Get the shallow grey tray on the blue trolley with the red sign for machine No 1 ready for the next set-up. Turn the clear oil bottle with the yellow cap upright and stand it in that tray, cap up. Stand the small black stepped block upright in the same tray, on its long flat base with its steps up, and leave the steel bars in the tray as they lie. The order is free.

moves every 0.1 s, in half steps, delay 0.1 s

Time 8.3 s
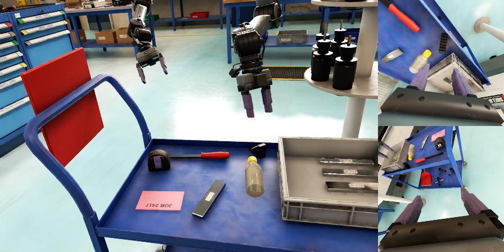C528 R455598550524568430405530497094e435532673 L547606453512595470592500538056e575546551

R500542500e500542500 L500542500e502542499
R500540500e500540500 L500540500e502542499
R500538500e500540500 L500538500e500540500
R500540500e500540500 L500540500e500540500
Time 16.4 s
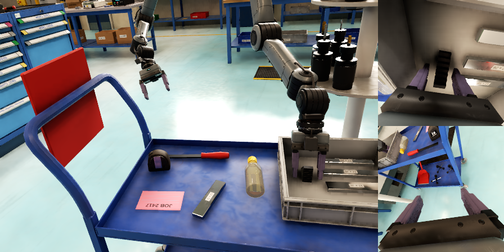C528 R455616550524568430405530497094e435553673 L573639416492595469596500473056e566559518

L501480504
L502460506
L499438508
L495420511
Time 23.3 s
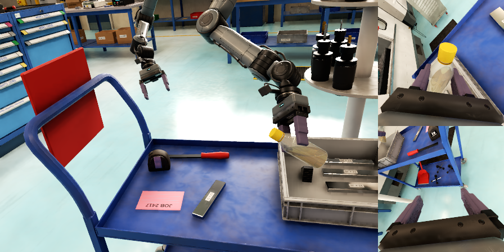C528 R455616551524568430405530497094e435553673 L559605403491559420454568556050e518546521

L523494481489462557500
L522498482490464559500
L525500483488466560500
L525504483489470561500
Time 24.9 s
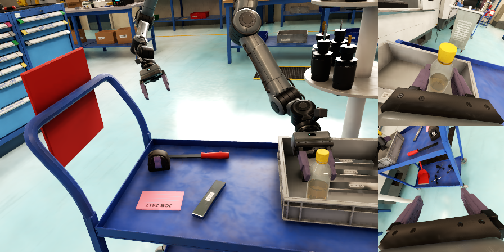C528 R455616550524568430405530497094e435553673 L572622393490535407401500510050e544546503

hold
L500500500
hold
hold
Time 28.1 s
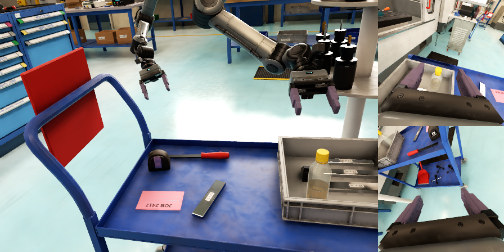C528 R455616550524568430405530497094e435553673 L574585412490536407401500510080e514529506

done
